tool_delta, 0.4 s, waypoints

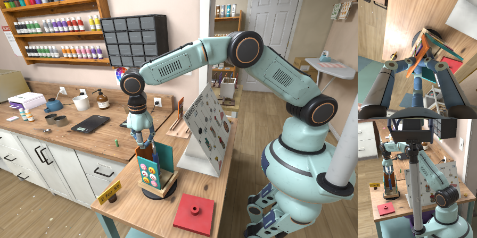R -156 402 523, -2 100 1, 87 3 -49, 2, tips 0 -11 147, 6 5 145, -5 5 146. Base. Camera 603, -2 49 87, 100 5 0

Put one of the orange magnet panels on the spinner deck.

R500502501500500500503t500517490i483489488m518488486 B500500500
